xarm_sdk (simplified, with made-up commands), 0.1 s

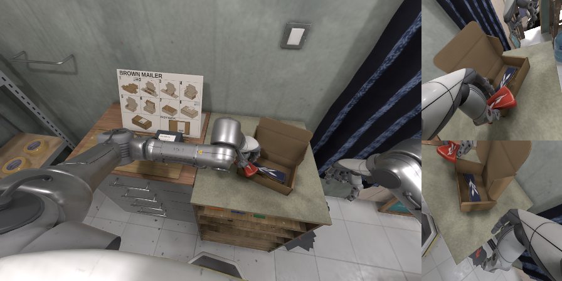R 487 -345 976, -29 -17 -94, 80 50 -34, 42, tips 12 11 134, 16 91 135, 7 47 80, -11 43 71. L 505 -17 983, -4 3 -100, -74 67 5, 29, tips 15 -27 134, 25 -73 135, 6 -72 135, -12 -69 132. Base. Head 15 50. Camera 130 18 1540, 62 17 -77, 26 -97 0
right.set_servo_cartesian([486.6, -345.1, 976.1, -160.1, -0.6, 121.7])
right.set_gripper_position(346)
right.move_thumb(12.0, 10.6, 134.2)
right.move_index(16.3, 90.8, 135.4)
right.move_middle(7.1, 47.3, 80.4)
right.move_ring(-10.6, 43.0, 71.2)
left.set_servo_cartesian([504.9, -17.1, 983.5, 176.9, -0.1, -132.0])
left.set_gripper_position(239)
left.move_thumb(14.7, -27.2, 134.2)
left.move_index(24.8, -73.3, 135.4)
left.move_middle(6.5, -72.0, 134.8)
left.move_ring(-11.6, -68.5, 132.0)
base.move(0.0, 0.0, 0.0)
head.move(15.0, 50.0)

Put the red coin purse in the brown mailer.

right.set_servo_cartesian([486.5, -345.1, 976.1, -160.1, -0.6, 121.7])
right.set_gripper_position(350)
right.move_thumb(12.0, 10.1, 134.4)
right.move_index(16.6, 91.4, 135.8)
right.move_middle(7.1, 47.3, 80.5)
right.move_ring(-10.6, 43.0, 71.1)
left.set_servo_cartesian([497.1, -69.0, 983.0, 177.8, 0.2, -124.8])
left.set_gripper_position(114)
left.move_thumb(15.0, -31.0, 134.0)
left.move_index(24.7, -72.0, 135.2)
left.move_middle(6.4, -71.6, 134.0)
left.move_ring(-11.5, -67.5, 131.5)
base.move(0.1, 0.0, 0.0)
